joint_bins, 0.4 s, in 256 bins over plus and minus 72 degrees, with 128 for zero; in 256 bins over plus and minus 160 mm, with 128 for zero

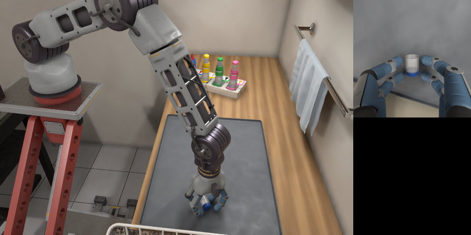R joints 113 61 87 1 31 -54, -60 -571 21, 0 0 -100, 50 -86 0, 35, tips 19 -25 146, 18 26 147, -18 25 147, -18 -25 146. Torso joints 562. Base. Camera -582 -596 739, 78 17 -60, 20 -98 -1

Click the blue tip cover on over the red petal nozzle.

128 128 128 128 129 129 50 128 131 128 128 124 128 128 122 128 128 131 128 128 128 128 128
